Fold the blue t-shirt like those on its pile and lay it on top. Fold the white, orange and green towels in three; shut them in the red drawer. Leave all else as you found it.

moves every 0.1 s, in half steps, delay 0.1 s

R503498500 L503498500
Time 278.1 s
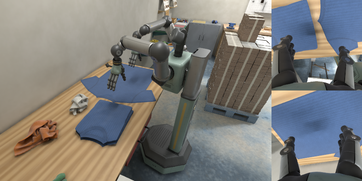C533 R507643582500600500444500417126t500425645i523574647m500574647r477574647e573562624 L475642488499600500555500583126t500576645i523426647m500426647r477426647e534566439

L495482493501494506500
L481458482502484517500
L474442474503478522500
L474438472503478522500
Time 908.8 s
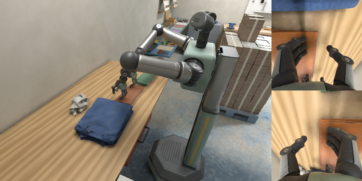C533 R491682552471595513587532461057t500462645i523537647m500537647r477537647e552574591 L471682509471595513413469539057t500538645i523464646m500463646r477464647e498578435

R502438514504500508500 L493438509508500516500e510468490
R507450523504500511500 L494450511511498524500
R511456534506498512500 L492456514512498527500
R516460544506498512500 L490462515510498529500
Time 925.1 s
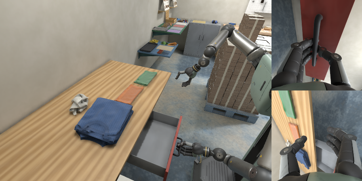C533 R598658530447582521576557470057t500462645i523537647m500537647r477537647e682565563 L579716413410520539481402508000t500502642i523496645m500491647r477496645e636655331

L524496486e520500485
L523496487e518500487
L516496490
L512496492
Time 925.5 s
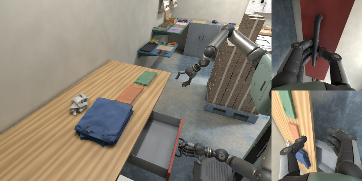C533 R599658530447582521576557470057t500462645i523537647m500537647r477537647e682565563 L582716412410520539481402508000t500502642i523497644m500491647r477497645e639656329

hold
hold
L508496493t500482489i500510495m500514494r500511495
L507496495t500494496i500504498m500505498r500504498e508498493
Lt500501500i500499500m500499500r500499500
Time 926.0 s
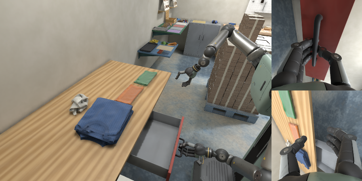C533 R598658530447582521576557470057t500462645i523537647m500537647r477537647e682565563 L582716412410520539481402508000t500502642i523497644m500491647r477496645e639656329

hold
Lt500501500
Li500500499m500500499r500500499
Lt500503500i500499499m500498499r500499499
Lt500509501i500493500m500495500r500494500
Lt500516501i500488500m500493499r500489500
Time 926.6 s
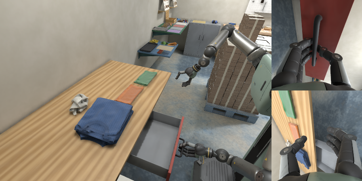C533 R599658529447582521576557470057t500462645i523537647m500537647r477537647e682565563 L582715412410520539481402508000t500505642i523493645m500489647r477492646e640656328

Lt500513502i500487500r500488500
Li500493501r500492501
Li500498501r500497501
Lt500505501i500497501m500496500r500497501
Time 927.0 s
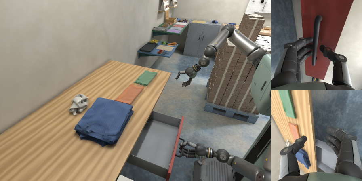C533 R599658529447582521576557470057t500462645i523537647m500537647r477537647e682565563 L583715411410521539481402508018t500518644i523481645m500482646r477481646e640655328

Lt500505501
hold
hold
hold
R493498492501500496500t500501500i500499500m500499500r500499500 L537486483t500502500i500499500m500498500r500498500e530498478
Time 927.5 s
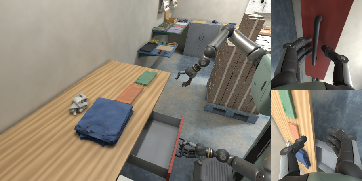C533 R599658529447582521576557470057t500462645i523537647m500537647r477537647e682565563 L583715412410521539481402508027t500523645i523478646m500479646r477479647e640655328

R486498486501500493500 L568470470e557492458
R484498485499500492500t500504500i500498500m500498500r500498500 L546442478500500497500t500504500i500497500m500496500r500496500e549476452
R487500487496502489500t500501500 L505412497498500496500t500502500i500498500m500499500r500498500e526460454
R488504490494502488500t500503500 L478404511496500492500t500503500i500497500m500497500r500497500e495452465
